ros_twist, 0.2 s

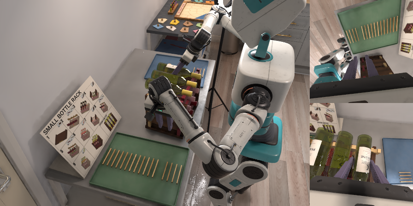R 454 -65 255, 47 -2 -88, -3 -100 1, 62. L 365 347 277, 0 -26 -97, 100 -3 0, 30. Base. Camera 132 1050 1060, 28 -69 -67, -93 -36 -1

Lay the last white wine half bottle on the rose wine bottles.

right_twist: {linear: {x: -0.011, y: 0.001, z: 0.059}, angular: {x: 0.00, y: 0.00, z: 0.00}}
right_gripper: {position: 0.062}
left_twist: {linear: {x: 0.000, y: 0.000, z: 0.000}, angular: {x: 0.00, y: 0.00, z: 0.00}}
left_gripper: {position: 0.030}
cmd_vel: {linear: {x: 0.000, y: 0.000}, angular: {z: 0.00}}
